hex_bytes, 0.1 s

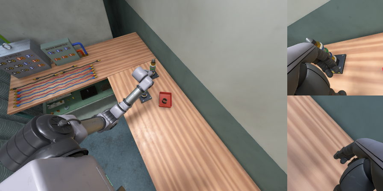R 375 777 -282, 0 100 0, 74 0 67, 96, tips 15 -12 123, 26 105 124, 5 106 125, -16 106 122, -40 102 103. L 37 677 481, 1 100 0, -43 1 -90, 38, tips 17 -26 123, 23 -79 126, 5 -79 126, -11 -40 66, -27 -38 60. Base. Head 48 62. Camera 880, 0 88 47, 100 0 0

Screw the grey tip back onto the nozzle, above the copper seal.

8008008008008008000008008008008008008008008008008008008008008008007B083E80B8008008007927FE81C804800800800800800800800800800800800800800800800800800
